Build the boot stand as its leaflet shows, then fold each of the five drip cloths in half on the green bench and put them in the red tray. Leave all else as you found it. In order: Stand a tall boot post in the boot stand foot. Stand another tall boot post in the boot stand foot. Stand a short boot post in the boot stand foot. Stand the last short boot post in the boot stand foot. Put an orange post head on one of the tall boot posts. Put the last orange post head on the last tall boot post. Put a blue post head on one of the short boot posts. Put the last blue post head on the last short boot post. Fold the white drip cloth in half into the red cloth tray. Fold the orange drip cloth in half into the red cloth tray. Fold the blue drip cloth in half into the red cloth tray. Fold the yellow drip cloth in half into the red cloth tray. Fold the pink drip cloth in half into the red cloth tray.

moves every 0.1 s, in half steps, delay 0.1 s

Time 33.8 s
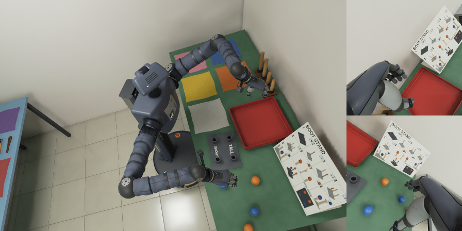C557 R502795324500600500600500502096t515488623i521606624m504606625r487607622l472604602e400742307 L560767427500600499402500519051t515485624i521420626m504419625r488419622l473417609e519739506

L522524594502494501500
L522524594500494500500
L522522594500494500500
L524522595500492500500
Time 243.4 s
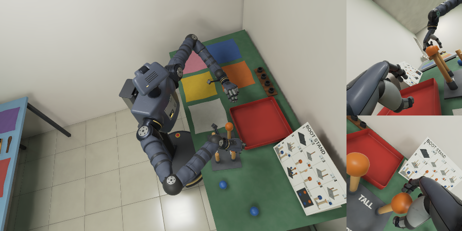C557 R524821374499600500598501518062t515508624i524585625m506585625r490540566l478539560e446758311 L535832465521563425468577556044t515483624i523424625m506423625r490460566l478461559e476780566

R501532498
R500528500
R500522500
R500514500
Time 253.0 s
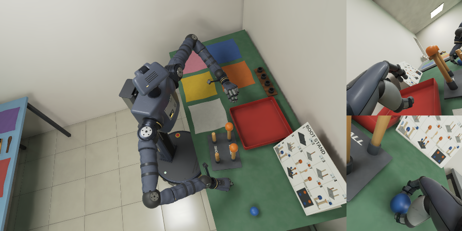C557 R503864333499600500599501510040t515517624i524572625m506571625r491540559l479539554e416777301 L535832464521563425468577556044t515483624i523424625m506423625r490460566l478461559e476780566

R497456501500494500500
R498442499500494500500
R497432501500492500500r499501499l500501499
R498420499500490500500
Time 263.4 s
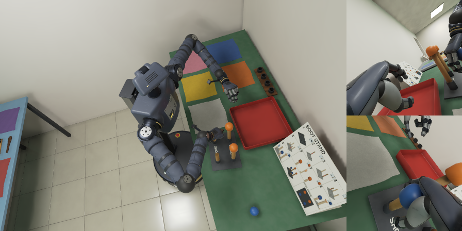C557 R499850408500600500576500565062t515508624i524585625m507585625r490540566l479539560e458778317 L534832465521563425468577556044t515483624i523424625m506423625r490460566l478461559e476780566

R493486497
R493472497
R491460496
R490448498
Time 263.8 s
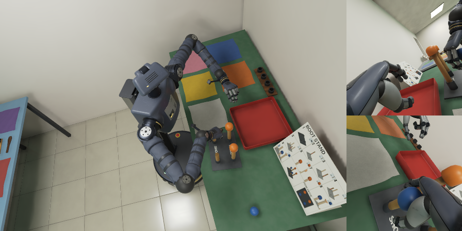C557 R498847407500600499576500565061t515508624i524585625m507585625r490540566l479539560e457777317 L535832465521563425468577556044t515483624i523424625m506423625r490460566l478461559e476780566

R494436500e495450496 Le500500500
R496424499
R496418494
R490430470499504502500
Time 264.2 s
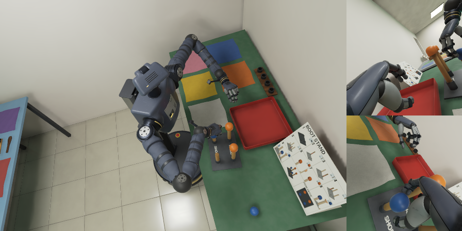C557 R496831407500600500576500565061t515509624i524585625m507585625r490540566l479539560e455767315 L535832465521563425468577556044t515483624i523424625m506423625r490460566l478461559e476780566

R486448441499506502500
R483464421500508500500
R482476412502510501500
R490486408500512500500e399500466
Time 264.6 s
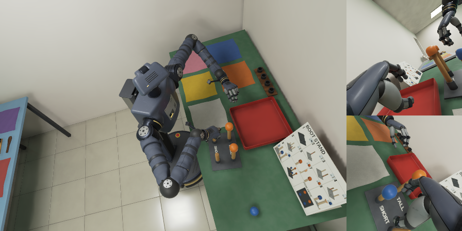C557 R493821394500600499579500561061t515509624i524585625m507585625r490540566l479539560e442760309 L534832465521563425468577556044t515483624i523424625m506423625r490460566l478461559e476780566

R500492408499514502500
R511498410499518502500
R517502410500520500500
R520506407500522500500
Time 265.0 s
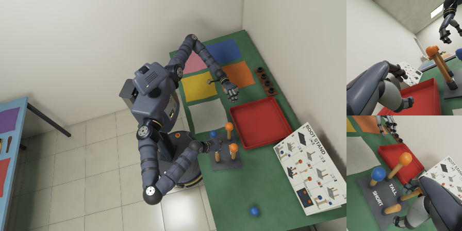C557 R494819374499600500586501552061t515509624i524585625m507585625r490540566l479539560e422762302 L535832465521563425468577556044t515483624i523424625m506423625r490460566l478461559e476780566

R522506408500522500500
R521506410498522499500
R523506410497522501500
R529508413499522502500e483498500
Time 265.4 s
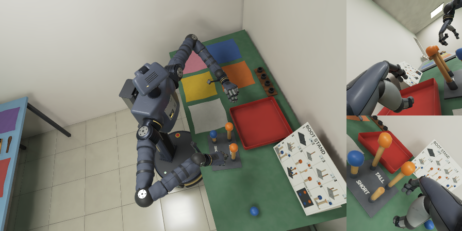C557 R499821354500600500593500537061t515509624i524585625m507585625r490540566l479539560e411765301 L534832464521563425468577556044t515483624i523424625m506423625r490460566l478461559e476780566

R536512415500522500500
R544514418498522499500
R549516422498522499500
R554520426498522499500
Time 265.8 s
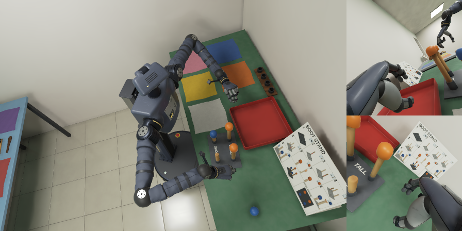C557 R505823338499600500597501523061t515509624i524585625m507585625r490540566l479539560e410765301 L534832465521563425468577556044t515483624i523424625m506423625r490460566l478461559e476780566

R557522429500522500500
R558522432500522500500
R558522432498522499500
R558522430499522497500e547496507
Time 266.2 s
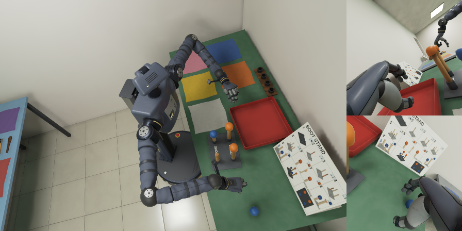C557 R519828321498600501600502505061t515509624i524585625m507585625r490540566l479539560e417766302 L535832465521563425468577556044t515483624i523424625m506423625r490460566l478461559e476780566

R558522430499522497500
R560520431498522499500
R560524433498522499500
R557526434498522499500
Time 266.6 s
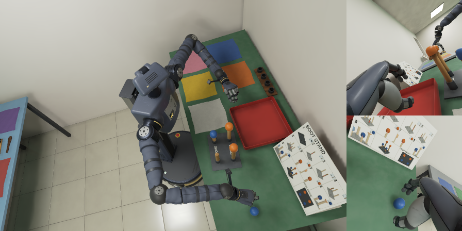C557 R530832308499600501600501491061t515509624i524585625m507585625r490540566l479539560e429766304 L534832465521563425468577556044t515483624i523424625m506423625r490460566l478461559e476780566

R553532439498520499500
R540542455499516497500
R525554473501510498500
R512554485
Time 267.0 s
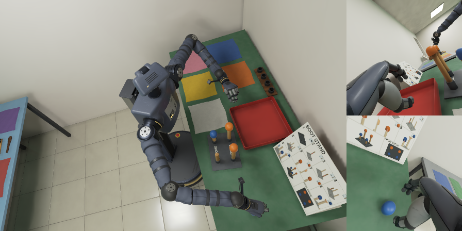C557 R541841295499600501597501476061t515509624i524585625m507585625r490540566l479539560e441770307 L535832465521563425468577556044t515483624i523424625m506423625r490460566l478461559e476780566

R505546493498502499500e516514508
R501536498
R499526502
R499516502
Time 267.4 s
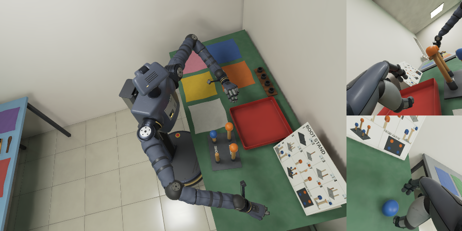C557 R543849293499600500597501475061t515509624i524585625m507585625r490540566l479539560e445775309 L535832464521563425468577556044t515483624i523424625m506423625r490460566l478461559e476780566

hold
hold
hold
R500506500
R498514499
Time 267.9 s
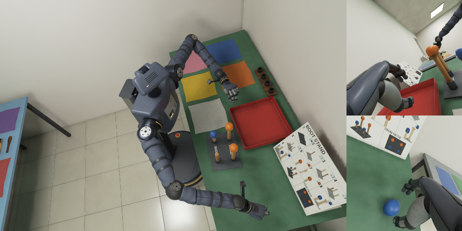C557 R543851294499600500597501475061t515509624i524585625m507585625r490540566l479539560e445776309 L534832465521563425468577556044t515483624i523424625m506423625r490460566l478461559e476780566

R498522499
R500528500
R499532502
R497536501
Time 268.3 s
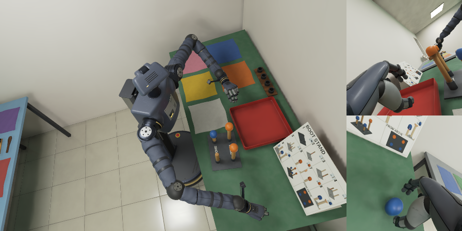C557 R543856294499600500597501475061t515509624i524585625m507585625r490540566l479539560e446778310 L534832464521563425468577556044t515483624i523424625m506423625r490460566l478461559e476780566

R498534499
R500532500
R500524500
R499518502
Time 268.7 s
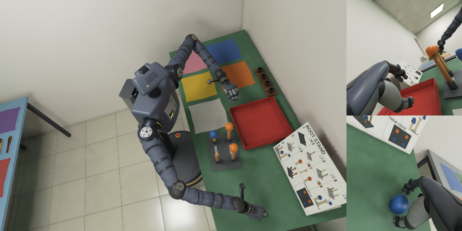C557 R542864294499600500597501475061t515509624i524585625m507585625r490540566l479539560e447782311 L535832464521563425468577556044t515483624i523424625m506423625r490460566l478461559e476780566

R498508499
hold
hold
hold
Rt500504500i500496500m500496500
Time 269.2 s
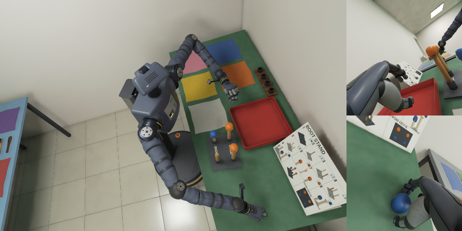C557 R542865294499600500597501475061t515509624i524585625m507585625r490540566l479539560e448783312 L535832465521563425468577556044t515483624i523424625m506423625r490460566l478461559e476780566

Rt500505500i500495500m500495500
Rt500505500i500495500m500495500
Rt500504500i500495500m500495500
Rt500504500i500495500m500495500
Rt500504500i500495500m500495500
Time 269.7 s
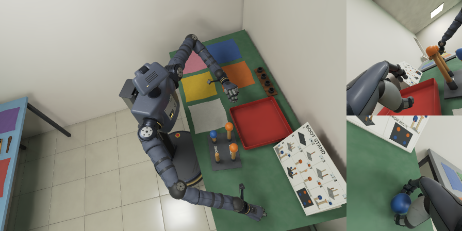C557 R542865294499600500597501475051t515514624i524579625m506580625r490540566l479539560e447783312 L535832465521563425468577556044t515483624i523424625m506423625r490460566l478461559e476780566

Rt500504500i500495500m500495500
Rt500504500i500495500m500495500
Rt500499500i500499500m500495500
Rm500498500
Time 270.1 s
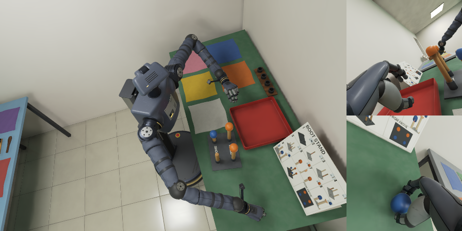C557 R542865294499600500597501475043t515516624i524575626m506574625r490540566l479539560e447783312 L535832465521563425468577556044t515483624i523424625m506423625r490460566l478461559e476780566

Rt501507499i499496499m500498499r500500499l500500499
Rt501516498i499493499m500496498r500500497l500500497
Rt501520496i499491498m500493497
Rt501518497r500500497
Rt502518497i499490498m499492498r500500497l501501498
